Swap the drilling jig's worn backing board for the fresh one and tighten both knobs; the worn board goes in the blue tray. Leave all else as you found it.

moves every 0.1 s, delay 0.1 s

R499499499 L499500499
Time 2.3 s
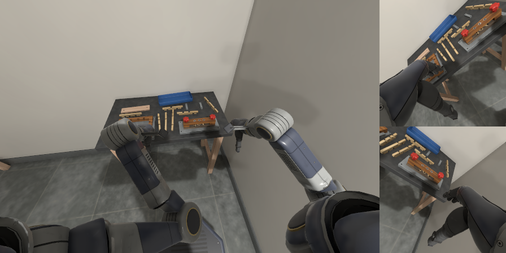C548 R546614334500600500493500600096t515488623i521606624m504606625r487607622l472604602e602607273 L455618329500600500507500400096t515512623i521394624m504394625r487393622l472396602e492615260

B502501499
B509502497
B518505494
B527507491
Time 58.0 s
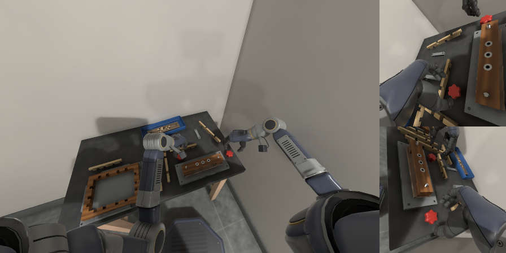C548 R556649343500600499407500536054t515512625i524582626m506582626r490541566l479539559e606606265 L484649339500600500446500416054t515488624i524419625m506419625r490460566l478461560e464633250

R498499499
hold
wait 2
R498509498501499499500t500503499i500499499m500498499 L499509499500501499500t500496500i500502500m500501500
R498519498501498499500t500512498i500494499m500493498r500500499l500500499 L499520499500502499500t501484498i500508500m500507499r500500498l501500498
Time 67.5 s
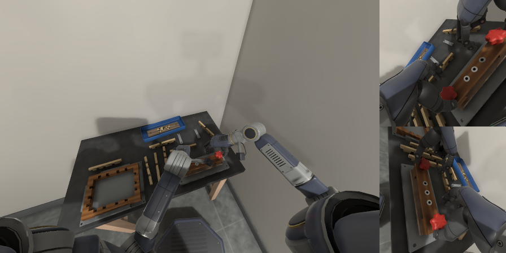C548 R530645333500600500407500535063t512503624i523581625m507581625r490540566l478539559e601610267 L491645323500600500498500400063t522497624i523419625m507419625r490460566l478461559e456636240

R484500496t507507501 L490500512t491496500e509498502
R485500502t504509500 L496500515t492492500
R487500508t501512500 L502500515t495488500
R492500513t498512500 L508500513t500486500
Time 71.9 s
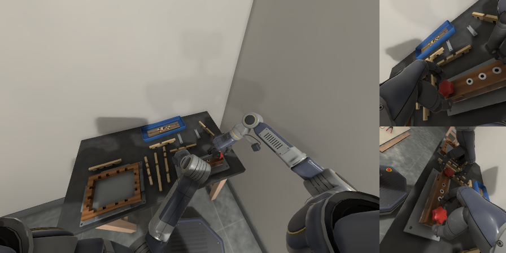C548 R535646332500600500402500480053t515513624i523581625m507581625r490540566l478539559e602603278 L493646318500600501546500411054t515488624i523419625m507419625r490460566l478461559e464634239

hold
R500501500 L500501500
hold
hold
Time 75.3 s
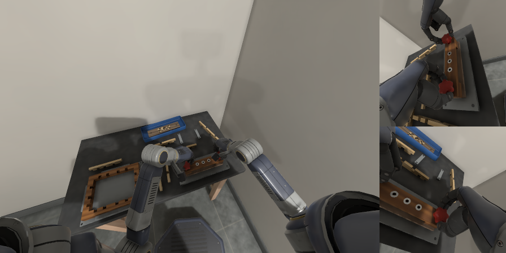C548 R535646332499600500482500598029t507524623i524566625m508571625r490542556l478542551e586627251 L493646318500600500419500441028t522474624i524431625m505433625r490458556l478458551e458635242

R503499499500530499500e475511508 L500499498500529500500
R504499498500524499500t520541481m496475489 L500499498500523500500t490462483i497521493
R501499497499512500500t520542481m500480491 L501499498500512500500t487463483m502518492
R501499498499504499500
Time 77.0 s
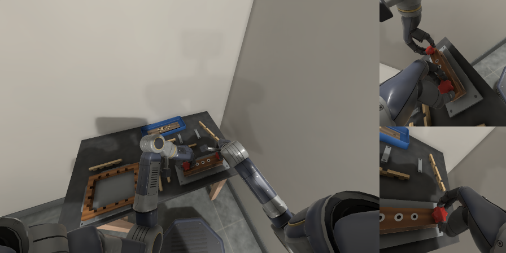C548 R536646332500600500518500598031t506524623i527569625m506571625r490543556l478542551e578630253 L493647318500600500404500473030t526475624i525430625m503431625r490457556l478458551e463634248

R500498498t503492500i499507500m500507500r500499502l500499501 L499498499t496509500i500492500m501492500r500501502l500501501
R500489498t505488501i500513500m500512500r500497503l500498505 L499488500t493515500i500488500m502486500r500504503l500502505
R500479499t506491501i497510500m500509500r500498506l500499504 L499478499t493510500i499492500m502490500r500502506l500501504
R501472498t505495501m500504500r500499504l501498504 L499473497t494505500i499497500m502495500r500501504l501502504
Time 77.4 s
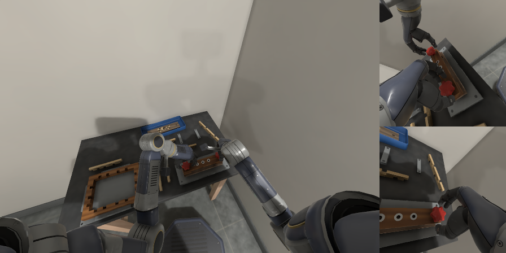C548 R536642332500600500518500598053t511513624i526581626m506582625r490540559l478540554e578630257 L493642318500600500404500474054t519488624i524418625m505419625r490460559l478460554e465633251

R504471497500499500500i498500500l501499504 L498472495500499500500r500500503l501501504e515493512
R509474494500493500500t502500500r500500502l501499504 L496477493500493500500r500499504l501501504
R515478491500486500500r500500502 L495483489499487500500t499499500
R521479489500482500500r500500502e520493487 L493484483499482500500r500500502
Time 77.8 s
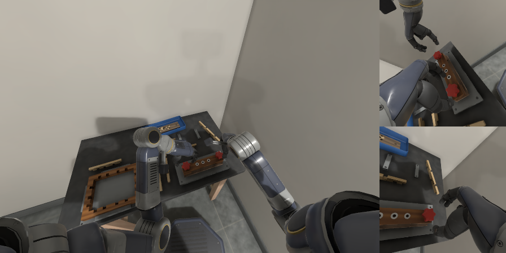C548 R540631330500600500508500600054t514512624i524581626m506582625r490540563l479539559e582627260 L492632315500600500407500464055t516488624i524419625m506418625r490459564l479461559e468631252

R524479487500480500500r500500502l500500501e522491485 L490483479500478500500r500500502l500500501
R522481488500482500500r500500502e518492486 L489484479500477500500
R517485490500485500500r500500502e514493490 L490485480500479500500r500500501
R512490493500490500500e511494494 L491487483500482500500
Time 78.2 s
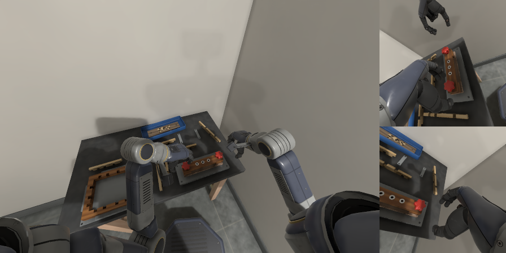C548 R549623326500600500481500598054t515512624i524581626m506582625r490540565l478539559e590624255 L487625307500600500423500436054t515488624i524419625m506418625r490459566l479461560e464634246

R508493496500494500500 L493490487500485500500
R503496497500497500500 L495493490500490500500
L496495493500494500500
L498497496499497500500
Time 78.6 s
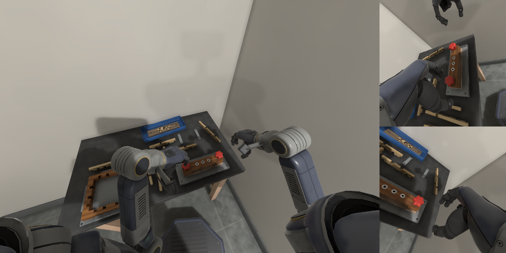C548 R552621325500600500475500597054t515512624i524581626m506582625r490540566l478539560e592623254 L485622302501600501435501424054t515488624i524419625m506418625r490459566l479461560e462634243

hold
hold
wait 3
R499500500 L499499498
hold
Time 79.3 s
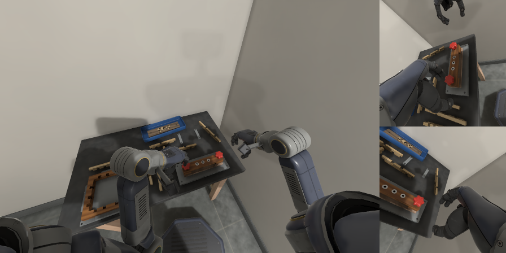C548 R552621325500600500476500597054t515512624i524581626m506582625r490540566l478539560e592623254 L485621302501600500436500423054t515488624i524419625m506418625r490459566l479461560e463634244

hold
hold
hold
hold
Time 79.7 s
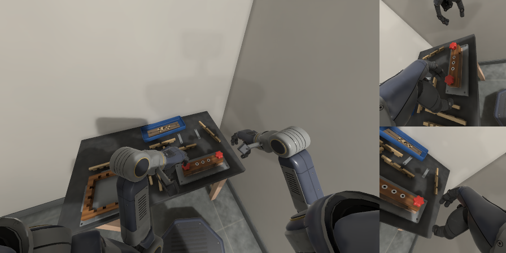C548 R551621325500600500476500597054t515512624i524581626m506582625r490540566l478539560e592623254 L485621302501600500436500423054t515488624i524419625m506418625r490459566l479461560e463634244

hold
hold
hold
hold
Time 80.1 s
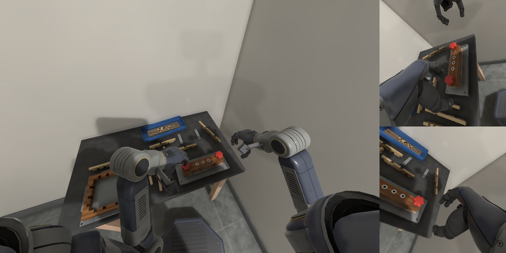C548 R551621325500600500476500597054t515512624i524581626m506582625r490540566l478539560e592623254 L485621302501600500436500423054t515488624i524419625m506418625r490459566l479461560e463634244

done
